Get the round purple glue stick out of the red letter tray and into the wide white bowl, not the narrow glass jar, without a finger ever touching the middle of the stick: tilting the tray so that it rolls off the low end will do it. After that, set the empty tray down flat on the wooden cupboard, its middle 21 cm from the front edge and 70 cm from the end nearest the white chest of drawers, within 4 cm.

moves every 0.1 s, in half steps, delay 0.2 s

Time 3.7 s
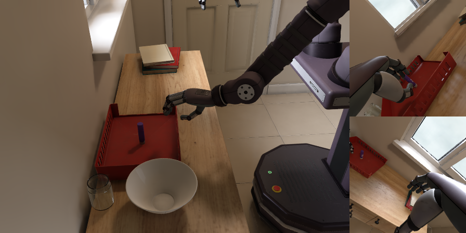C535 R542585558500600500400500496114t515476637i521609641m504609641r487610636l472611618e646515612 L502648458456590509582544462033t518450633i521402641m504402641r488402636l472399621e611543448

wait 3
L502514502
L502534502500500502500
L502560502
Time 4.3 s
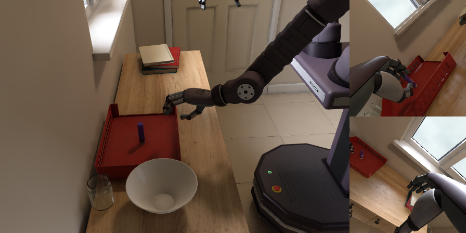C535 R542585558500600500400500496114t515476637i521609641m504609641r487610636l472611618e646515612 L502647458456590509582544462032t518450633i521402641m504402641r488402636l472399621e611543449

L500576500
L498584502
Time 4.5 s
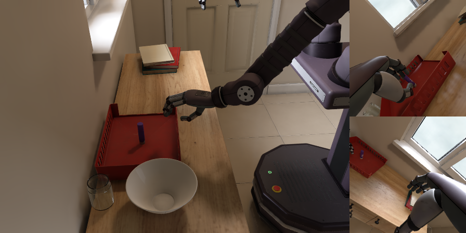C535 R542585558500600500400500496114t515476637i521609641m504609641r487610636l472611618e646515612 L502650458456589509581544462032t518450633i521402641m504402641r488402636l472399621e609544448

L494578501
L490556501
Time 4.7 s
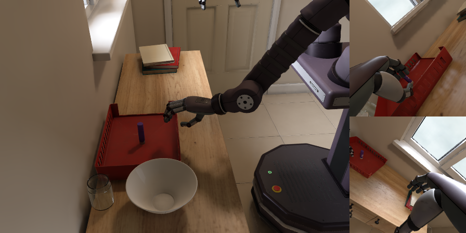C535 R542585558500600500400500496114t515476637i521609641m504609641r487610636l472611618e646515612 L502657458456589509581544462032t518450633i521402641m504402641r488402636l472399621e606548448

L488534500
L490514501
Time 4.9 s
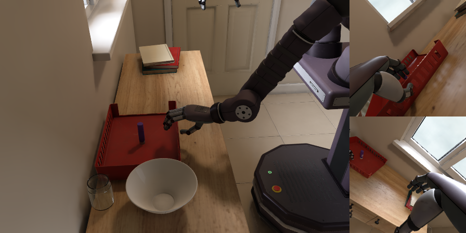C535 R542585558500600500400500496114t515476637i521609641m504609641r487610636l472611618e646515612 L501664458456589509581544462032t518450633i521402641m504402641r488402636l472399621e602553447

Lt500499499
Lt499503499
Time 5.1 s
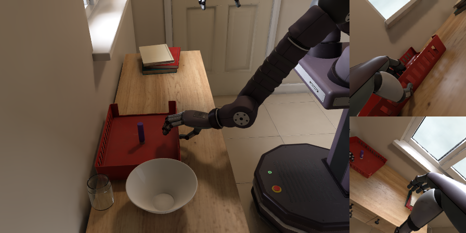C535 R542585558500600500400500496114t515476637i521609641m504609641r487610636l472611618e646515612 L500668458456589509581544462032t518450633i521402641m504402641r488402636l472399621e600556447

Lt497507500
Lt499503499
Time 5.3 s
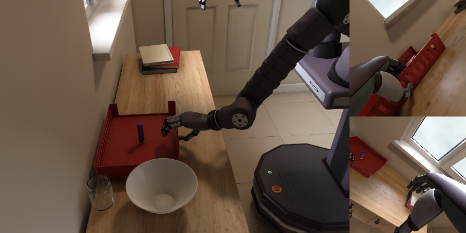C535 R542585558500600500400500496114t515476637i521609641m504609641r487610636l472611618e646515612 L500669458456589509581544462032t518450633i521402641m504402641r488402636l472399621e599557447

Lt502487494i500508500m500508500r500508500l500504500
Lt504484493i500519500m500516500r499519500l499513503
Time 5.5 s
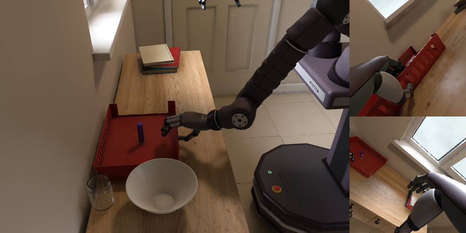C535 R542585558500600500400500496114t515476637i521609641m504609641r487610636l472611618e646515612 L499669458456589509581544462035t517453633i521402641m504402641r488402636l472399621e599557447

Li503513502m499512503r496515502l497518504
Lt501493497i503513501m498509504r496511503l497518503
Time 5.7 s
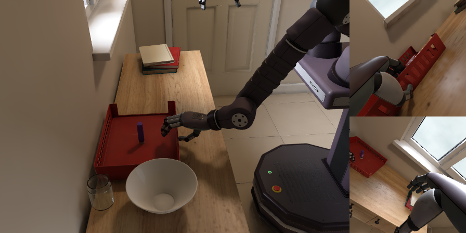C535 R542585558500600500400500496114t515476637i521609641m504609641r487610636l472611618e646515612 L499669458456589509581544462031t517451631i521404641m504404641r488404636l472400621e599557447

Lt501493495i502513500m499510503r498511502l499518501
Lt501493494i500515499m500513501r501513501l501517499
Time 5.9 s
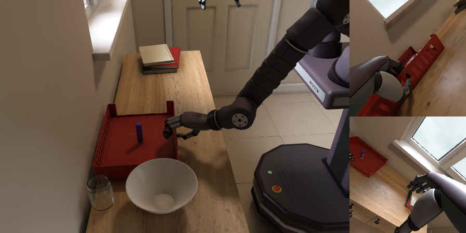C535 R542585558500600500400500496114t515476637i521609641m504609641r487610636l472611618e646515612 L500669458456589509581544462012t520442628i521416641m504414641r487415636l472408622e599557447

Lt500494495i500514500m501514500r502514500l502517498
Lt500492494i500513500m501514499r502514499l502517497
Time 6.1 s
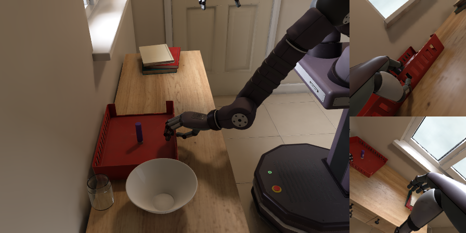C535 R542585558500600500400500496114t515476637i521609641m504609641r487610636l472611618e646515612 L500669458456589509581544462003t521439627i524422642m503420644r483423639l469423624e599557447

Li500514499m501515498r502514498l502512497
Lt499490494i500515498m500515496r502513497l501507498
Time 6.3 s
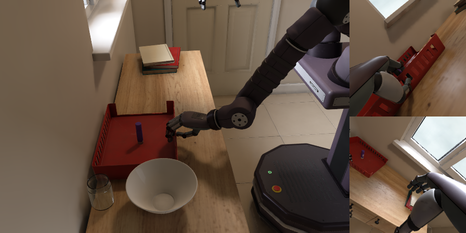C535 R542585558500600500400500496114t515476637i521609641m504609641r487610636l472611618e646515612 L499669458456589509581544462000t521439626i524425642m503427645r484430639l470432624e599557447

Lt498487494m500515495l501507498
Lt498485493m501517493r502511496l502510497
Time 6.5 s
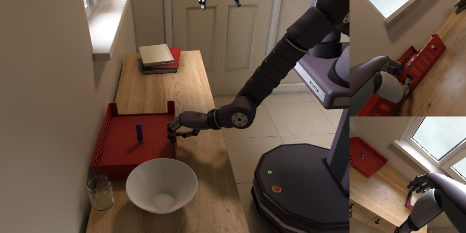C535 R542585558500600500400500496114t515476637i521609641m504609641r487610636l472611618e646515612 L499669458456589509582544462000t521440626i524426643m504438644r486441638l472443622e599557447

hold
Lt500485492l501503499
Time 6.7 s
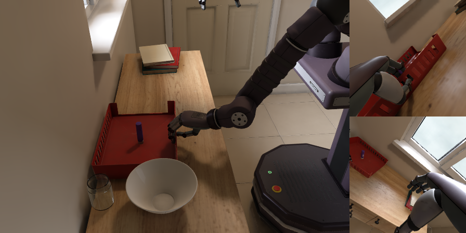C535 R542585558500600500400500496114t515476637i521609641m504609641r487610636l472611618e646515612 L499668458456589509581544462000t521441627i525428643m503440644r486444638l472445621e599557447

L504504501t498483490r501508497l500502498
L506500503t497482489i500510498m501513494r501507497l499502498
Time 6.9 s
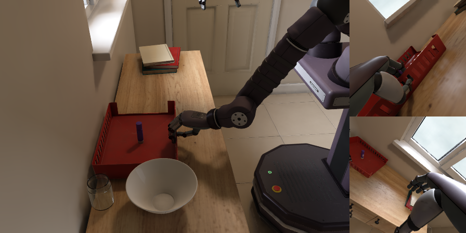C535 R542585558500600500400500496114t515476637i521609641m504609641r487610636l472611618e646515612 L499668458456589510581544462000t522443629i525429643m504441644r487446637l473447621e600557447

L509494507t495481488r501506497l499503498
L515484520t493481488
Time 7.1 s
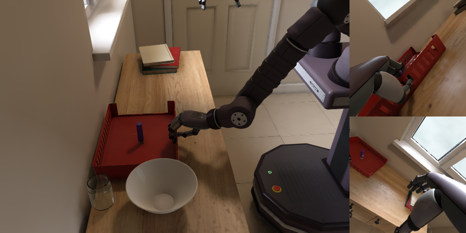C535 R542585558500600500400500496114t515476637i521609641m504609641r487610636l472611618e646515612 L499668458456589510581544462000t523443629i525430643m504442644r487447637l473447621e600557447

L523474536t492480487
L529454549
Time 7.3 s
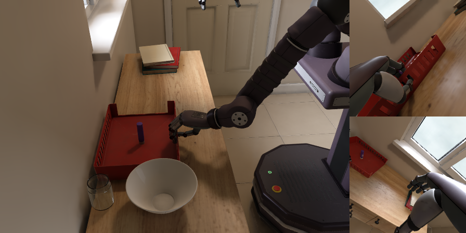C535 R542585558500600500400500496114t515476637i521609641m504609641r487610636l472611618e646515612 L500668458456590510581544462000t523443630i525430643m504442644r487448637l472447620e600556447

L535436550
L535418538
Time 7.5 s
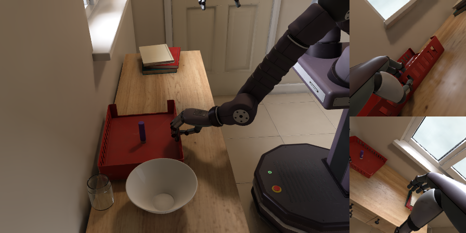C535 R542585558500600500400500496114t515476637i521609641m504609641r487610636l472611618e646515612 L502667461457590509582543462000t522443630i525430643m504443644r487448637l472449619e601554448

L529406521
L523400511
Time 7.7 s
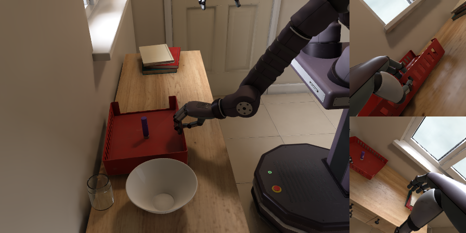C535 R542585558500600500400500496114t515476637i521609641m504609641r487610636l472611618e646515612 L505662466457590509582543462000t521444630i525429643m504443644r487448637l472448619e603549451

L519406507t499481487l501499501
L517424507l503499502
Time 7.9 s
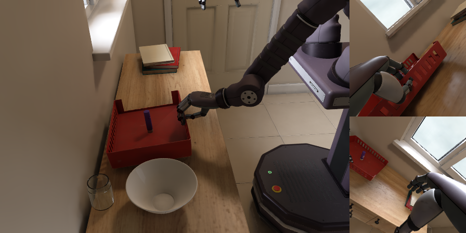C535 R542585558500600500400500496114t515476637i521609641m504609641r487610636l472611618e646515612 L507654468457590509582543462000t521444630i525428643m504443644r487448637l471448620e608542453

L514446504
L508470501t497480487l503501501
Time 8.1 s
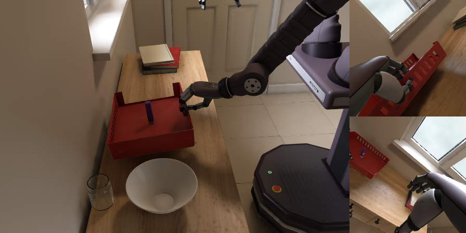C535 R542585558500600500400500496114t515476637i521609641m504609641r487610636l472611618e646515612 L509645468457590509582543462000t521444630i525428643m504443644r487448637l472447620e614537453

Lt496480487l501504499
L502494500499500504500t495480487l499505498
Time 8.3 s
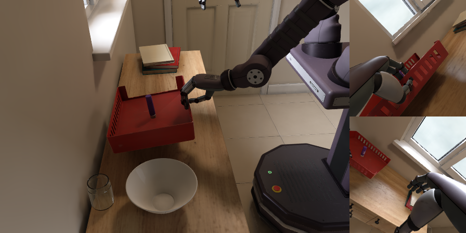C535 R542585558500600500400500496114t515476637i521609641m504609641r487610636l472611618e646515612 L510640469457590509582543462000t522444630i525428643m504443644r487448637l474445622e617534454

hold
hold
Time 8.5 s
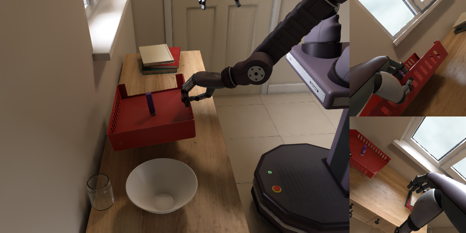C535 R542585558500600500400500496114t515476637i521609641m504609641r487610636l472611618e646515612 L511639469457590509582543462000t522444630i525428643m504443644r487448637l475446622e618533454

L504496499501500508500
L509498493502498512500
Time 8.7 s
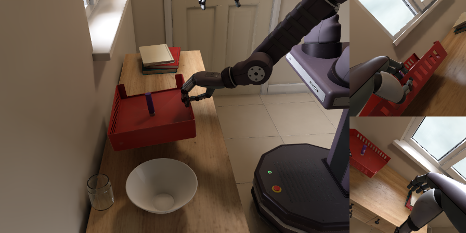C535 R542585558500600500400500496114t515476637i521609641m504609641r487610636l472611618e646515612 L511639469457590509582543462000t521444630i525428643m504443644r487448637l474447622e618533454

L521500471505496519500
L532500446507492523500
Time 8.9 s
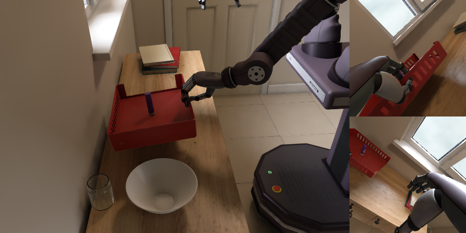C535 R542585558500600500400500496114t515476637i521609641m504609641r487610636l472611618e646515612 L511639469456589509581544462000t521444630i525428643m504443644r487448637l473447621e618533454

L543498413507488521500
L548496396506486517500t499481488l499500499
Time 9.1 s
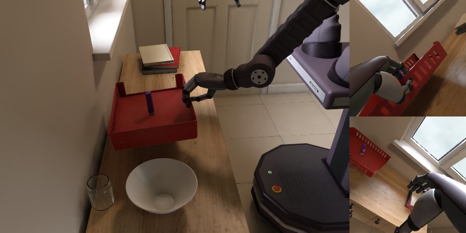C535 R542585558500600500400500496114t515476637i521609641m504609641r487610636l472611618e646515612 L512639467452587510580548463000t521444630i525428643m504443644r487448637l473447621e619534453

L547494386502484510500l498500498
L546494383501484506500t498480487
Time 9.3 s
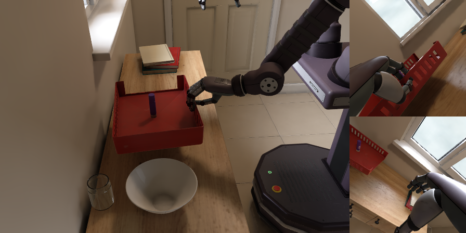C535 R542585558500600500400500496114t515476637i521609641m504609641r487610636l472611618e646515612 L515639460447584510578554467000t521444630i525428643m504443644r487448637l473447621e621534450

L544492381499484504500t497480487l499502498
L544490381499484504500t496480487l501503499
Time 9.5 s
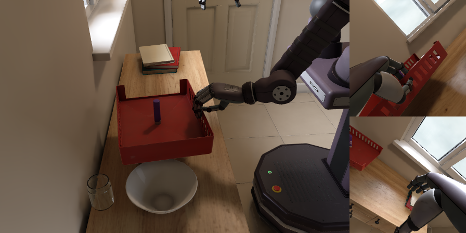C535 R542585558500600500400500496114t515476637i521609641m504609641r487610636l472611618e646515612 L519639450444582509578556472000t522444630i525428643m504443644r487448637l472446621e624534447

L544490381499484504500t495480487l503504500
L544490381499482504500
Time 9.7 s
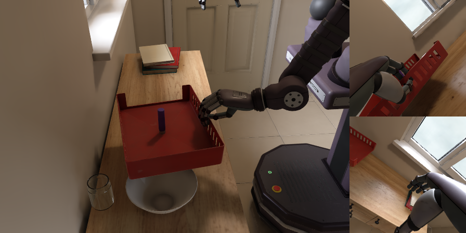C535 R542585558500600500400500496114t515476637i521609641m504609641r487610636l472611618e646515612 L523639439443582506579557476000t522444630i525428643m504443644r487448637l471446620e627534445

L542490381497482504500
L542492381498482502500t499481488l499500500
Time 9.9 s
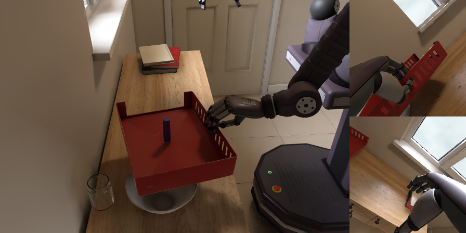C535 R542585558500600500400500496114t515476637i521609641m504609641r487610636l472611618e646515612 L526638430443582504580557479000t521444630i525428643m504443644r487448637l471447620e629535443

L542492381498482502500
L542490383497482504500t497480487l498498501
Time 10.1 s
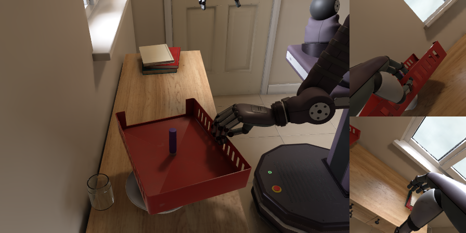C535 R542585558500600500400500496114t515476637i521609641m504609641r487610636l472611618e646515612 L529638419442582501581557483000t521444630i525428643m504443644r487449637l473448620e631535442

L540490383497482504500
L540488383497484504500t495480487l499501500
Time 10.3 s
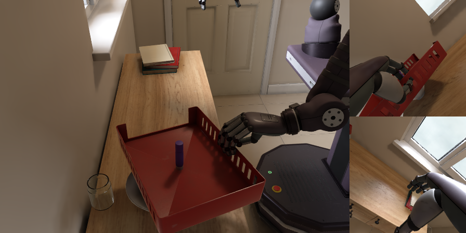C535 R542585558500600500400500496114t515476637i521609641m504609641r487610636l472611618e646515612 L534637405443582496582556489000t522444630i525428643m504443644r487449637l472447621e632536440

L538488380496484501500l501502499
L534482382492484501500
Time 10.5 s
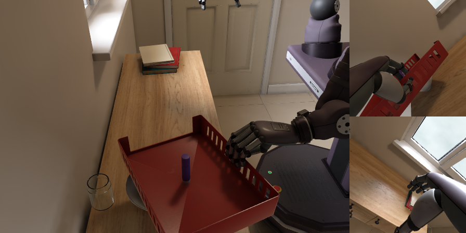C535 R542585558500600500400500496114t515476637i521609641m504609641r487610636l472611618e646515612 L537637394443582493582556493000t522444630i525428643m504443644r487448637l471446621e633537438

L521468396482490495500
L506454416473496490500t499481488
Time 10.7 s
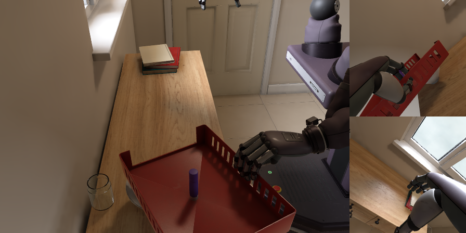C535 R542585558500600500400500496114t515476637i521609641m504609641r487610636l472611618e646515612 L541636383444582490583556497000t521444630i525427643m504443644r487448637l471446621e633539435

L492442446466504487500l501502499
L482438473462508484500t498481488l502503499
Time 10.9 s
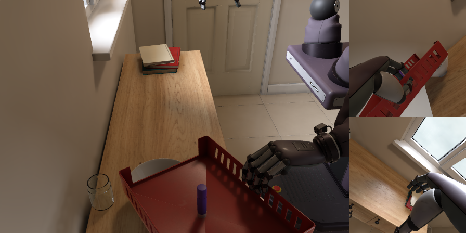C535 R542585558500600500400500496114t515476637i521609641m504609641r487610636l472611618e646515612 L543635372446583485584554499000t521444630i525427643m504443644r487448637l472446621e633541434

L475438494460512484500t496480487l502504499
L469440504460512486500
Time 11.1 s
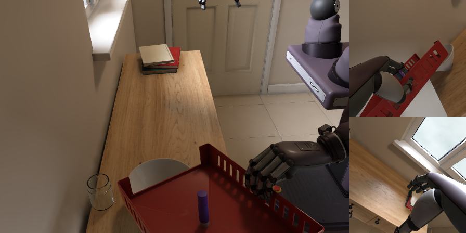C535 R542585558500600500400500496114t515476637i521609641m504609641r487610636l472611618e646515612 L543630365450584477587549493000t522444630i525427643m504443644r487448637l472446621e634540435

L470442510458512486500t494480487l500505499
L470444514457512488500
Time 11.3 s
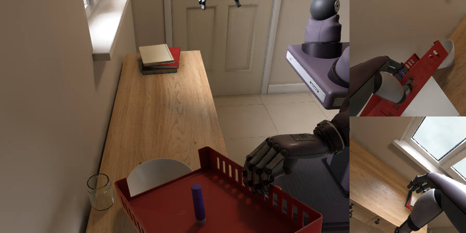C535 R542585558500600500400500496114t515476637i521609641m504609641r487610636l472611618e646515612 L541625364455583469589543484000t522444630i525428643m504443644r487448637l473447621e634538437

L471446520459514488500
L470450524459514490500
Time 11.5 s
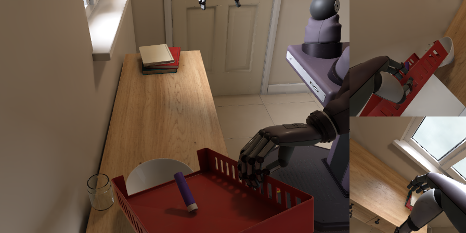C535 R542585558500600500400500496114t515476637i521609641m504609641r487610636l472611618e646515612 L538620364458581460590535476000t522444630i525428643m504443644r487448637l473447621e634535439

L472454526459514490500
L474458528461512492500
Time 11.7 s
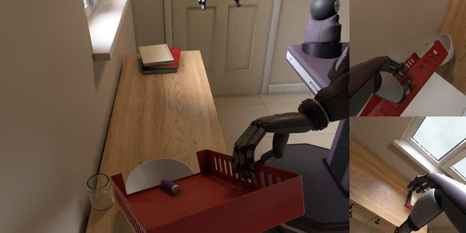C535 R542585558500600500400500496114t515476637i521609641m504609641r487610636l472611618e646515612 L535616365460578452591527468000t521444630i525428643m504443644r487448637l473447621e635533442

L478466525468510495500
L485476520476508496500
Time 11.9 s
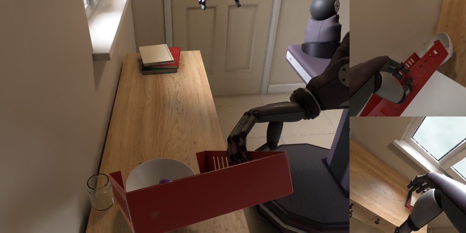C535 R542585558500600500400500496114t515476637i521609641m504609641r487610636l472611618e646515612 L532611366460573444590519461000t521444630i525428643m504443644r487448637l473447621e635532444

hold
hold
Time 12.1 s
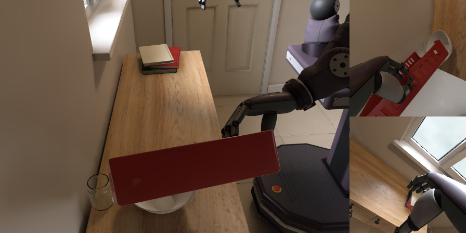C535 R542585558500600500400500496114t515476637i521609641m504609641r487610636l472611618e646515612 L530608368460568438589512456000t521444630i525428643m504443644r487448637l473447622e635530446

L502492500
hold
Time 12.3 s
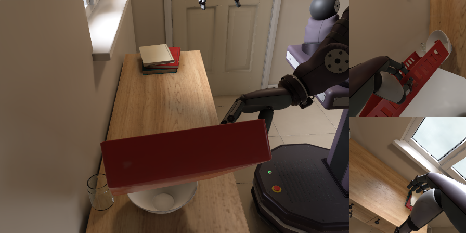C535 R542585558500600500400500496114t515476637i521609641m504609641r487610636l472611618e646515612 L529607369460565435588508454000t521444630i525429643m504443644r487448637l473447622e635529447

hold
hold
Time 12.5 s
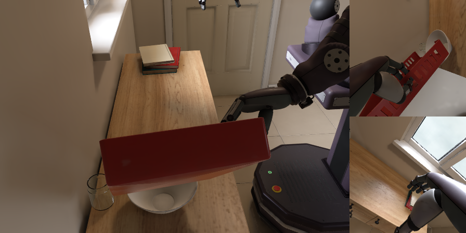C535 R542585558500600500400500496114t515476637i521609641m504609641r487610636l472611618e646515612 L529607369460565435588508454000t521444630i525429643m504443644r487448637l473447622e635529447

hold
L502492502
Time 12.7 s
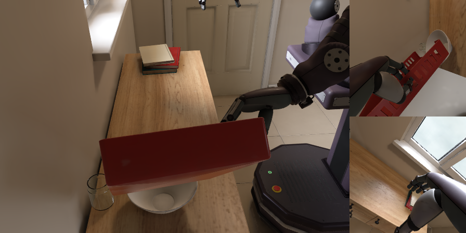C535 R542585558500600500400500496114t515476637i521609641m504609641r487610636l472611618e646515612 L529607369460565435588508454000t521444630i525429643m504443644r487448637l473447622e635529447

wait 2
L495488503492504501500
L489482504486508498500
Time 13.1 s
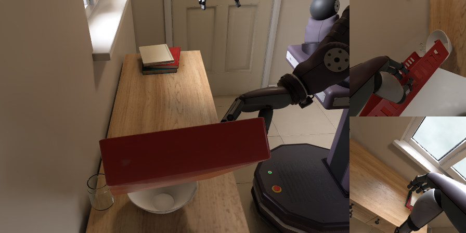C535 R542585558500600500400500496114t515476637i521609641m504609641r487610636l472611618e646515612 L529607369460565435588508454000t521444630i525429643m504443644r487448637l473447622e635529447

L477474507477514495500
L470470510469520491500
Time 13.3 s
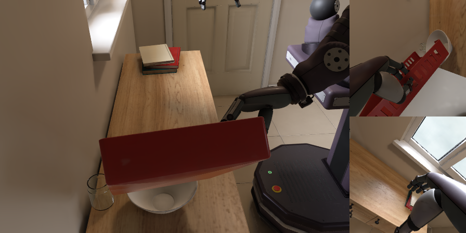C535 R542585558500600500400500496114t515476637i521609641m504609641r487610636l472611618e646515612 L528606369460565435588507453000t521444630i525429643m504443644r487448637l473447622e635529447

L470474514465522493500
L477478517462522494500
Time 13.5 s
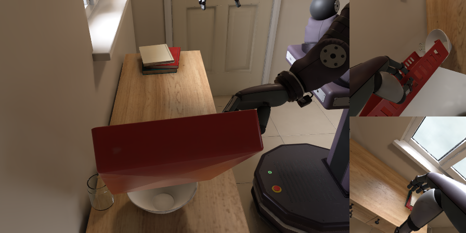C535 R542585558500600500400500496114t515476637i521609641m504609641r487610636l472611618e646515612 L527605369459562432587502450000t521444630i525429643m504443644r487448637l473447622e635529447

L483486520462522498500
L485488522461522502500
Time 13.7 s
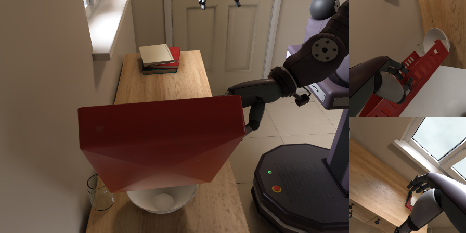C535 R542585558500600500400500496114t515476637i521609641m504609641r487610636l472611618e646515612 L523602370457556429583493444000t521444630i526429643m504443644r487447637l473447622e634530447

L489490523463520505500
L490492525463520507500t499481488i499511498l500501498
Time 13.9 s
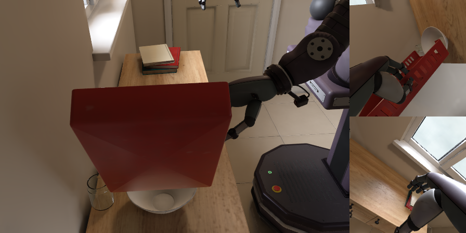C535 R542585558500600500400500496114t515476637i521609641m504609641r487610636l472611618e646515612 L521601372453548426578485440000t521444630i526429643m504442644r487447637l473447622e633529448

L494492525462520509500t498481488i499512498l500501497
L496494526462522511500t497481487i499512498
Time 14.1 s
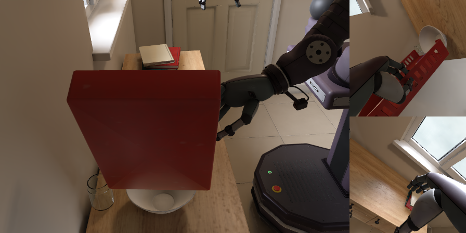C535 R542585558500600500400500496114t515476637i521609641m504609641r487610636l472611618e646515612 L519600374447539425574478437000t521444630i526430643m504442644r487447637l473447622e632529450

L502496525462522513500t496480487i499512498l500506497
L507498523463522515500t495480487r502508496l501509497
